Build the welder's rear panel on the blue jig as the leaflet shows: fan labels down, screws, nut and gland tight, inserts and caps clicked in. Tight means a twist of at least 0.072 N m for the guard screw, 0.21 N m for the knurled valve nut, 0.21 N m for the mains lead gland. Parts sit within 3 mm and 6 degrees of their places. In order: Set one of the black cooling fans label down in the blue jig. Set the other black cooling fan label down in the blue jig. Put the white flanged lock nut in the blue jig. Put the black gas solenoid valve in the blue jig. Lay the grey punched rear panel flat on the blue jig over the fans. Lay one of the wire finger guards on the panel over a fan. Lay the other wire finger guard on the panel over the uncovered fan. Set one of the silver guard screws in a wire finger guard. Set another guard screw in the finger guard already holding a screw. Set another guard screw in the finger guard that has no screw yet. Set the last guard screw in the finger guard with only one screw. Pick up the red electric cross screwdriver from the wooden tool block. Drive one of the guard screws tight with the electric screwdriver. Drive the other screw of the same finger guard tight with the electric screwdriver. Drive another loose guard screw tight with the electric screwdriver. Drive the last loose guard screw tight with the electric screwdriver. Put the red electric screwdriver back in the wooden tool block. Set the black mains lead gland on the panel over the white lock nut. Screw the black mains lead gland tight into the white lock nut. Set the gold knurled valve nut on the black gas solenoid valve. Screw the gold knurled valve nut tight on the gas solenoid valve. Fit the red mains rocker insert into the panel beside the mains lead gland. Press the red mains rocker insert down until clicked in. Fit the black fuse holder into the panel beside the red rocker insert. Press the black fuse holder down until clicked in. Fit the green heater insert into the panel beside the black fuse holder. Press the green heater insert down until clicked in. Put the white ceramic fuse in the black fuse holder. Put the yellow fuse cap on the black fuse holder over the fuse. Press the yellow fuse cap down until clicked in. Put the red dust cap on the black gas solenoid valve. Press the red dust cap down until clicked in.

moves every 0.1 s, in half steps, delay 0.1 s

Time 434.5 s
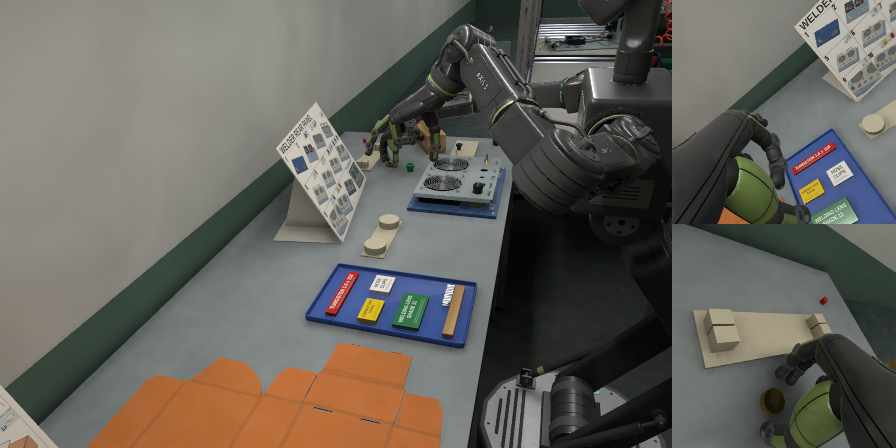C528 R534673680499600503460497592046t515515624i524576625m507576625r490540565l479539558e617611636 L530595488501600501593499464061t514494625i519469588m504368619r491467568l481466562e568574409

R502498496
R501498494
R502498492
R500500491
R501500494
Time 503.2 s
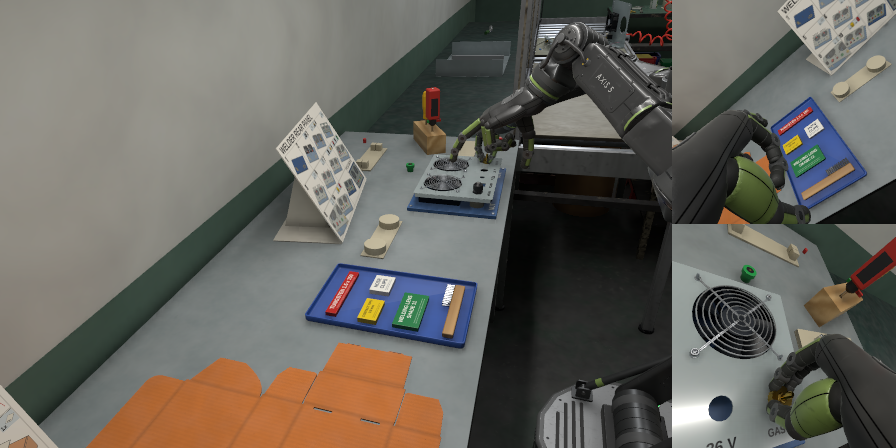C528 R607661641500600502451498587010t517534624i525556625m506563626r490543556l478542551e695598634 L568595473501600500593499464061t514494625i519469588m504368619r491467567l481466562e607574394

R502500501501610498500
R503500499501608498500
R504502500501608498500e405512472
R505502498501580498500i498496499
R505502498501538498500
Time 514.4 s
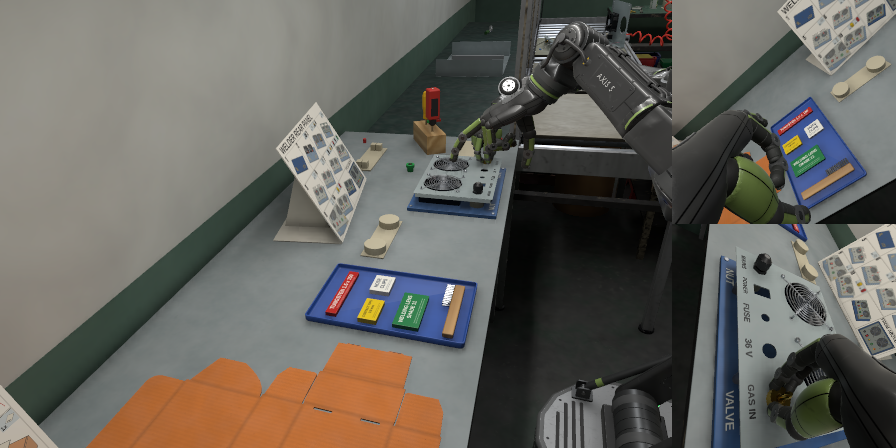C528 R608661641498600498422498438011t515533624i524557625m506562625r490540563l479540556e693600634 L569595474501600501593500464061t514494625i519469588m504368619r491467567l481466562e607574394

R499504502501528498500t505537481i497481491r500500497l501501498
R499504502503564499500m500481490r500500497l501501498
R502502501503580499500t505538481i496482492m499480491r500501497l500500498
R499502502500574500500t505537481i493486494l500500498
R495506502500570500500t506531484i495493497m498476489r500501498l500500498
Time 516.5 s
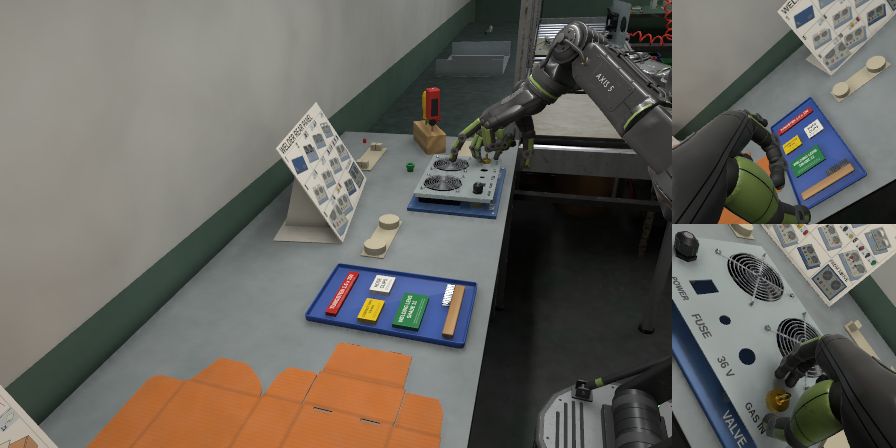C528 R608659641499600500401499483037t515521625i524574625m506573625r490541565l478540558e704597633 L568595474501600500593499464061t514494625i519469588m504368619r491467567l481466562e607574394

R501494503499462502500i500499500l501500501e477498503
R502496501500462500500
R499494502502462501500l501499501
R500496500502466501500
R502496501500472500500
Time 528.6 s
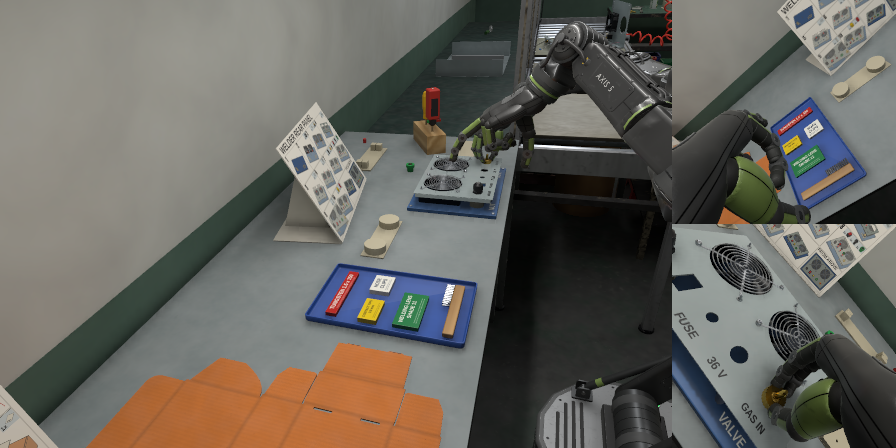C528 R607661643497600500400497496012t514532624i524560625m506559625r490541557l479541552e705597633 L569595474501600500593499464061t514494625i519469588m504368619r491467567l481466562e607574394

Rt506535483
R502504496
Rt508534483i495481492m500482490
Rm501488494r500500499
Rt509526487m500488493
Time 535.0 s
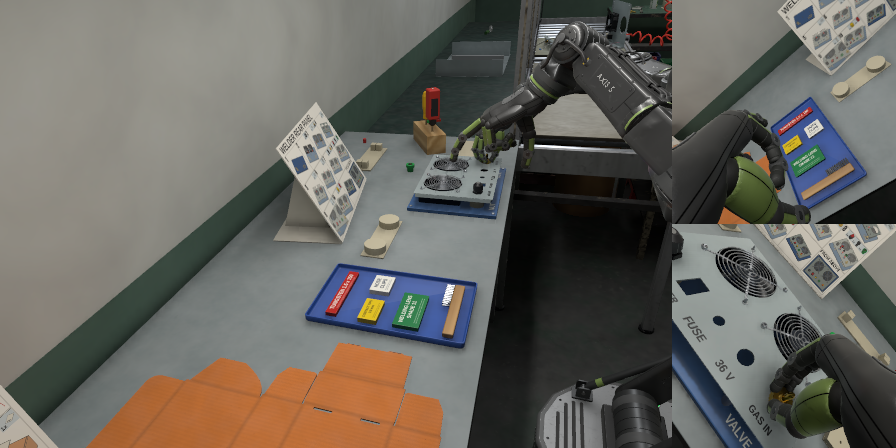C528 R608661641497600500400497496009t517536624i523556624m507563626r490541557l479541552e705597633 L569595474501600501593500464061t514494625i519469588m504368619r491467567l481466562e607574394

Rr500502499
R501502503
hold
hold
R500502504501510498500
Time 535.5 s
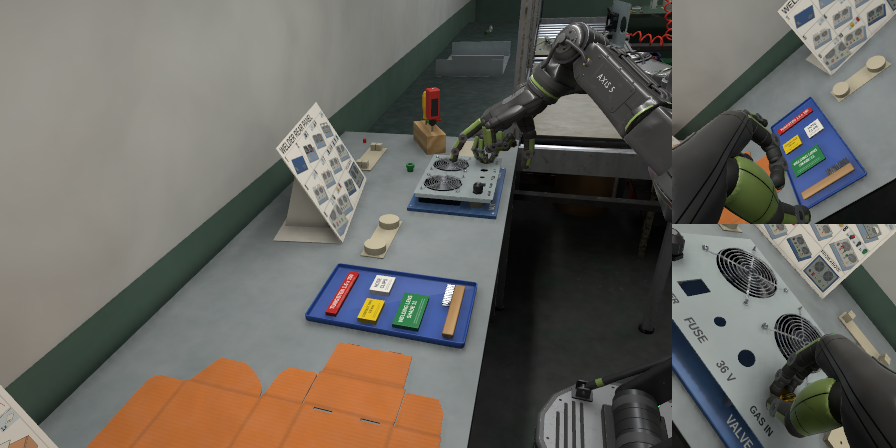C528 R608661640498600500400498496005t520538623i523554623m505564627r490543556l479542551e705597633 L569595473501600501593500464061t514494625i519469588m504368619r491467567l481466562e607574394

R500502504501522498500
R500502504500522500500
hold
hold
R503502503t497517493m500484493
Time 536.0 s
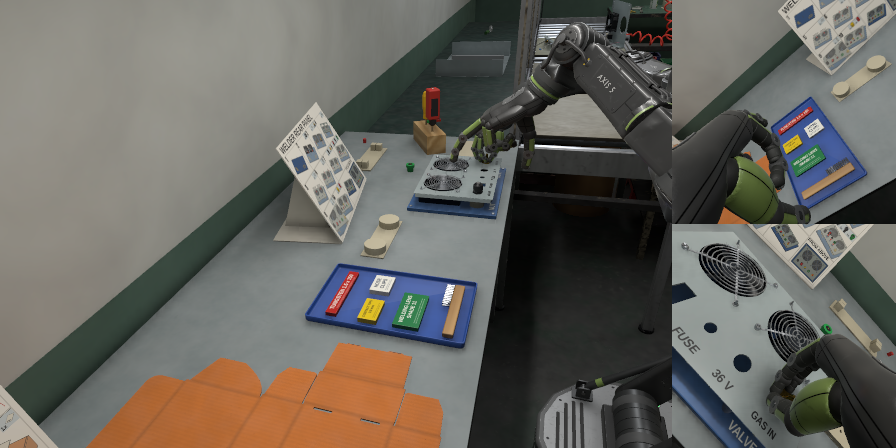C528 R607660640498600499400498508002t521541622i523552623m505565627r490543556l479542551e705597633 L569595473501600501593500464061t514494625i519469588m504368619r491467567l481466562e607574394

R502500501t498508497i500498499m500492497
R503498499t500499500i500501500m500500499
R503498499500498500500t500497500i500503500m500502500
R502498501500492500500t500496500i500505500m500504499e497492503
R503498503500488500500t497485501i501515501m500510498r500499502l500499501
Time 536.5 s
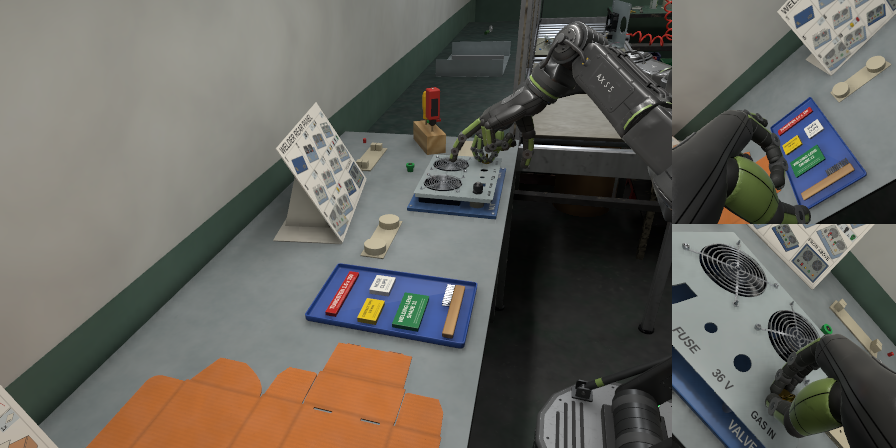C528 R608660640498600499400498506006t522539622i523554622m505567627r490543556l479542551e705597633 L568595474501600500593499464061t514494625i519469588m504368619r491467567l481466562e607574394

R502498505502486501500t494481502i501520503m501509498r500498506l500498505
R504500506502486501500t493480502i501520503m501503499r500499504l500499504
Rt496492501i500507501m501498500r500498506l500499503
R500496500499496502500t498500500i500499500r500499505l501498503
Rt500503500m500498500l501498503
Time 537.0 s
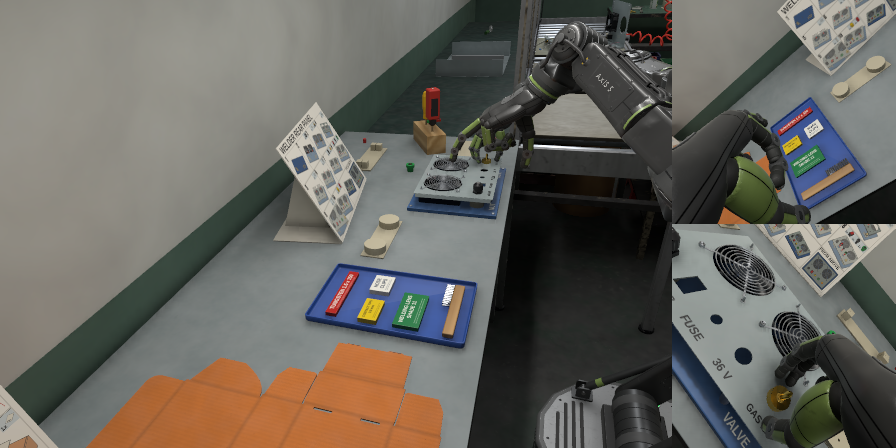C528 R608660641498600500400498496041t515518624i524575625m506574626r490541562l478540555e705596633 L568595474501600500593499464061t514494625i519469588m504368619r491467567l481466562e607574394

R501496498
Rt500505500i500496500m500495499r500500501l500501502
R501498498t500506499i500498500m500497499
R500500500t500503500i500497500m500497500
R500502500t500507498i500497499m500496499
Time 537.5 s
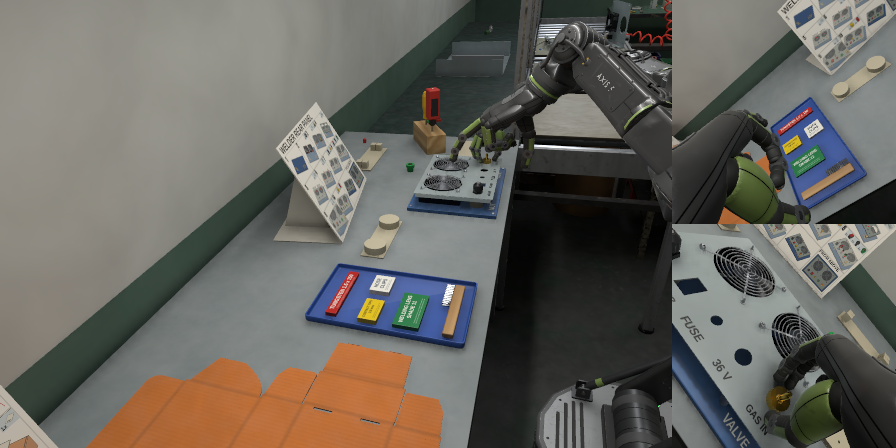C528 R608660641498600499400498496029t515525624i524570625m506569625r490540566l479539559e705596633 L569595474501600500593499464061t514494625i519469588m504368619r491467567l481466562e607574394

R500500500t500500501i500499500m500499500
Rt500507499i499497500m500497499r500500499l500500499
R501498498t501515496i499493499m500493498r500500497l500500497
Rt500498501i500500501m500501501r500500501l500500501
Rt499494501i501503501m500503501
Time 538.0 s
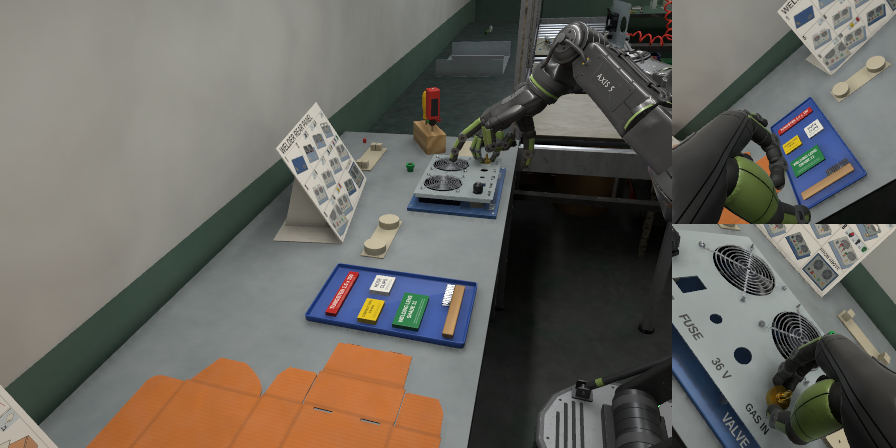C528 R608661642498600499400498496018t516531623i523564625m506565624r490540564l479539557e704597633 L569595474501600500593500464061t514494625i519469588m504368619r491467567l481466562e607574394

Rt499492502i501505501r500500502l500500502
Rt499504500i500495500m500496500
Rt500506500m500495500
Rt500507500i500494500
Rt500501500i500494500m500495500
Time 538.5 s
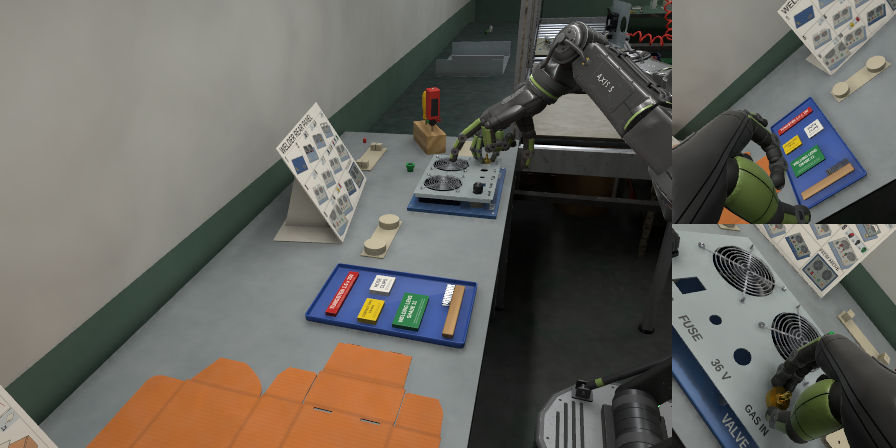C528 R607661642498600499400498496019t515529625i524563626m506565625r490540566l478539560e704597633 L568595474501600501593499464061t514494625i519469588m504368619r491467567l481466562e607574394

Rt501511497i499494498m500495498r500500499l501500499
Rt503528489i498486494m499487494r500500497l501500498
Rt505541479i496480491m499480490l501500497
Rt505541478m499479489r500500497
Ri497482492r500500497l500500497
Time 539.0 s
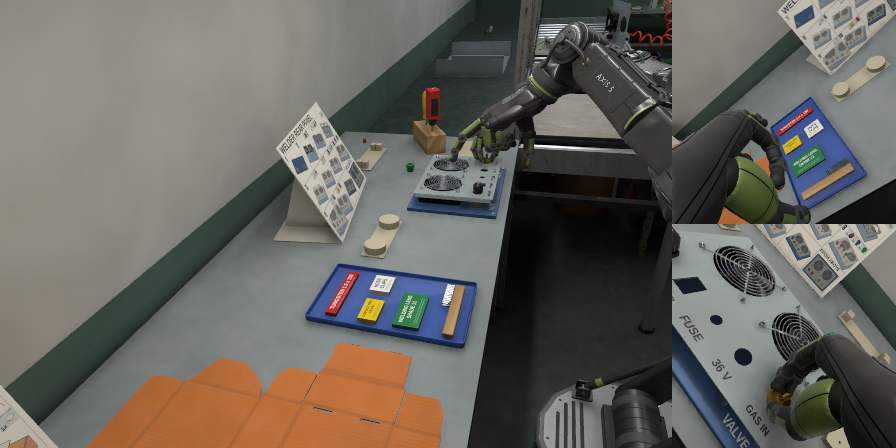C528 R607661641498600499400498496011t517534624i522558624m507563625r490540563l479539557e704597633 L568595474501600501593499464061t514494625i519469588m504368619r491467567l481466562e607574394

R502500501i498480491m497478488r500500497
R502502501501504498500t504540478i498481491m496477488r500500497l500500498
R502502501501516498500r500500497l500501498
R501502503501528498500t505541477i498480491l500501498
R502500505500534500500t505540478m500477488r500501498l500501498
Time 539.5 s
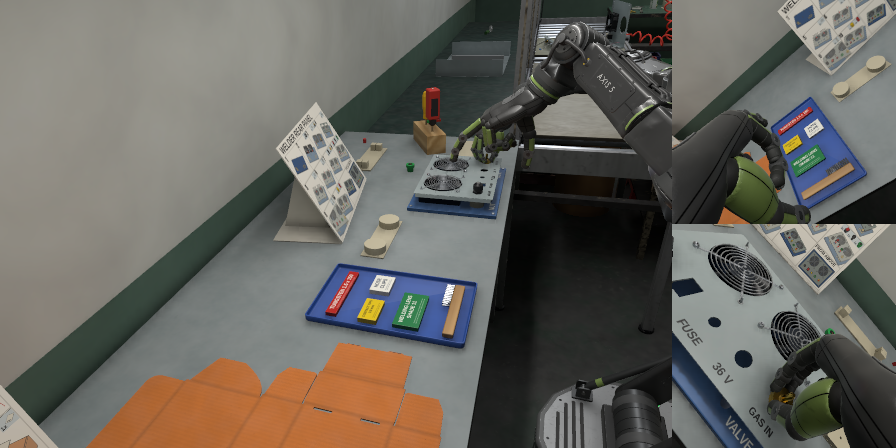C528 R607661641498600500400498503009t516535623i523556624m504563625r490540559l479540554e705597633 L569595473501600501593500464061t514494625i519469588m504368619r491467567l481466562e607574394

R501500507500530500500
R502500510501518498500
R503500512501508498500i500481491r500501499l500501499
hold
hold
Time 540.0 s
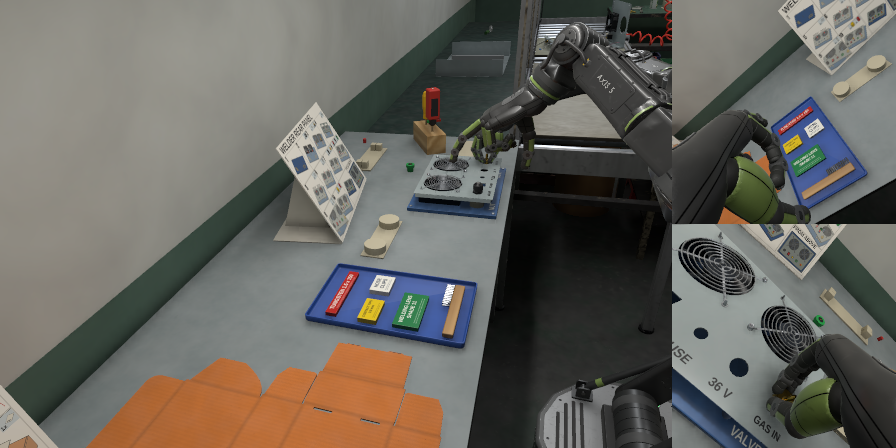C528 R607661640498600500402498519006t519537623i521555624m506563626r490542557l479541552e705596633 L568595473501600501593500464061t514494625i519469588m504368619r491467567l481466562e607574394

Rt501536481i498483492m499478489r499501499
R506498511t496517491i500496497m500488493r500499502l501500501
R508496512t492491502i502510501m500503499r500498506l500499503
R510492511t491476504i502517502m500511500r500499505l501498507
Rt489473505i501516502m500512501r500499503
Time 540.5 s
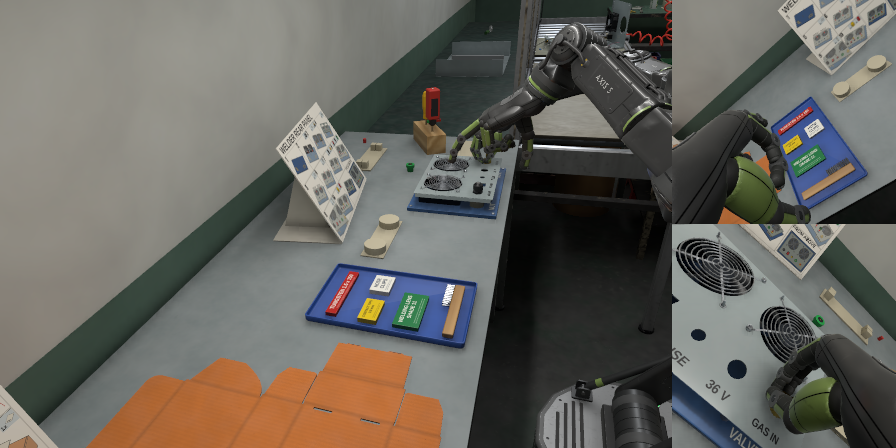C528 R606661640498600500402498519001t525545620i523559624m506563625r490540560l479541554e705596633 L568595473501600501593499464061t514494625i519469588m504368619r491467567l481466562e607574394

Rt487471504i501510501r500500502l500499504
Rt489480500m500503500r500500502
Rt498497500r500500502l500500501
Rt502505500m500499500r500500502l500500501
Rr500500502
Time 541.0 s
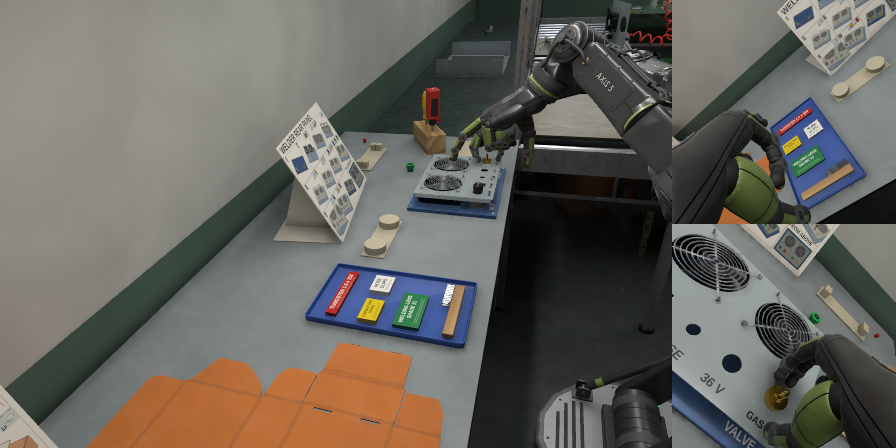C528 R608660642498600500402498520042t512515624i524572626m506573625r490540564l479539559e706596633 L569595474501600500593499464061t514494625i519469588m504368619r491467567l481466562e607574394

Rr500500502
Rt501502500
R502498501t501504499i500497499m500498499
R502500501t502518496i499491498m500491497r500500498l500500498
Rt501506499i500497499m500497499r500500499l501500500
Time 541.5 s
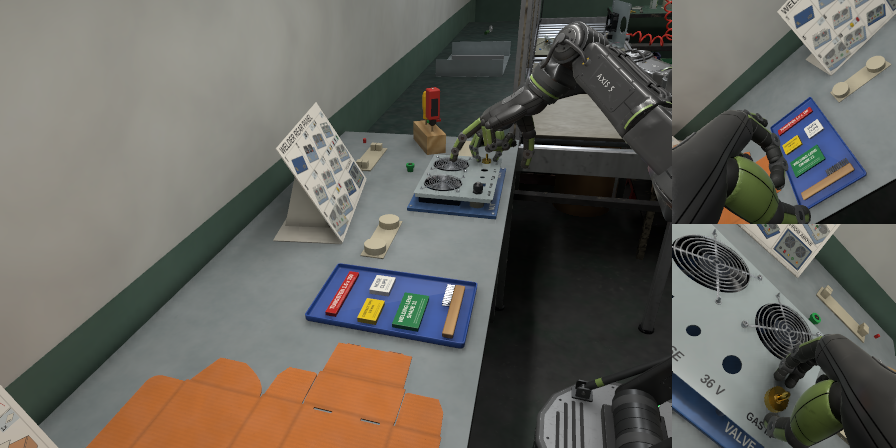C528 R608660642498600500402498520033t515523624i524571625m506571625r490540566l479539560e706596633 L569595474501600500593499464061t514494625i519469588m504368619r491467567l481466562e607574394

R501502498t502519495i499491498m500491497r500500498l500500498
R501500498t502521493i499491498m500491497r500500497l501500497
Ri499491498
Rt501519494i499492498m500491498r500500497
Rt501513496i499494499m500494499r500500497l500500498
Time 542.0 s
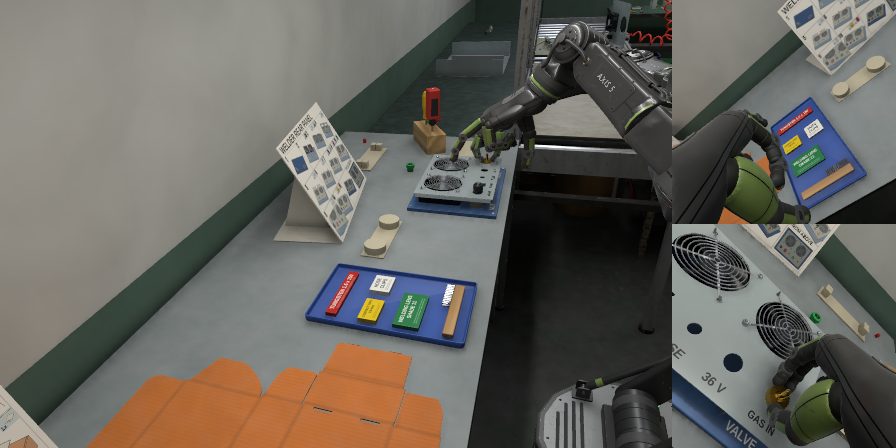C528 R608661642498600500402498520018t516531623i523564624m506565623r490540562l479539556e706596633 L569595474501600501593500464061t514494625i519469588m504368619r491467567l481466562e607574394

Rt500508498i500497500m500496500l500500498
Rt502519494i499492498m499491497r500501497l500501498
Rt504533485i498484494m499484493l500501498
R500502500t505539480i497481493m499481491
R500504500t505540479i497480493m499479491r499501498l500501498
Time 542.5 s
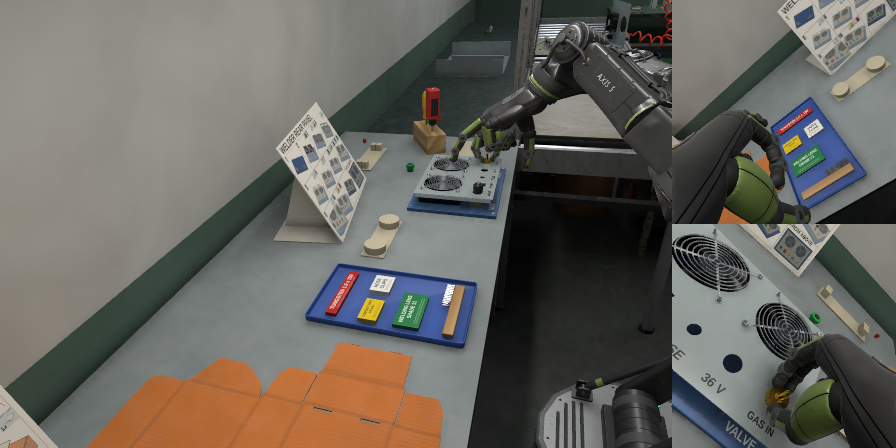C528 R608660642498600500402498520016t516532623i523562624m506564624r490541558l479540553e706596633 L569595474501600501593500464061t514494625i519469588m504368619r491467567l481466562e607574394

R502510501501510498500t504533483i498485494m499482492
R502510501501526498500t504534481i498484493m500481491l500501499
R502510501499538497500t505535480r500502499
R504510502499542497500
R504510502501534498500
